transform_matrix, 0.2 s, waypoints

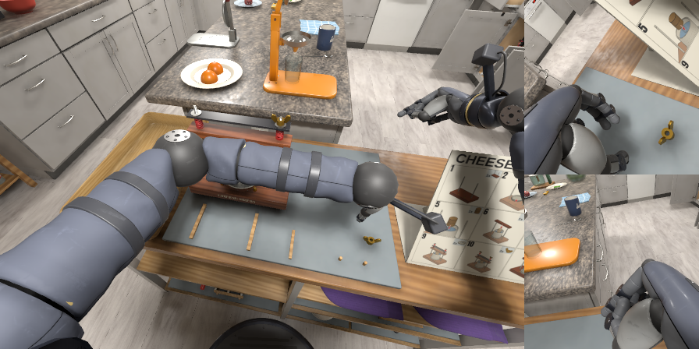R 598 -321 269, 36 59 -72, 85 -52 0, 0, tips 21 44 80, 17 47 124, 6 43 75, -10 40 66, -22 39 60. L 415 -238 119, 0 0 -100, -78 63 0, 36, tips 15 -22 124, 24 -72 125, 6 -72 125, -10 -40 66, -22 -39 59. Base. Head 2 51. Camera 126 3 599, 63 2 -77, 4 -100 0
right matrix: 0.374 0.854 0.362 0.598 0.614 -0.521 0.593 -0.321 0.695 0.000 -0.719 0.269; gripper: 0.000; thumb: 0.021 0.044 0.080; index: 0.017 0.047 0.124; middle: 0.006 0.043 0.075; ring: -0.010 0.040 0.066; little: -0.022 0.039 0.060
left matrix: -0.630 -0.776 -0.004 0.415 -0.776 0.630 -0.001 -0.238 0.003 0.003 -1.000 0.119; gripper: 0.036; thumb: 0.015 -0.022 0.124; index: 0.024 -0.072 0.125; middle: 0.006 -0.072 0.125; ring: -0.010 -0.040 0.066; little: -0.022 -0.039 0.059
base: 0.000 0.000 0.000
head: 0.038 0.884

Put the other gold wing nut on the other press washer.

right matrix: 0.374 0.854 0.362 0.598 0.613 -0.520 0.594 -0.321 0.696 0.000 -0.718 0.269; index: 0.017 0.048 0.125
left matrix: -0.617 -0.787 -0.005 0.395 -0.787 0.617 -0.001 -0.262 0.003 0.003 -1.000 0.089; thumb: 0.015 -0.021 0.124; little: -0.021 -0.039 0.058
head: 0.039 0.883
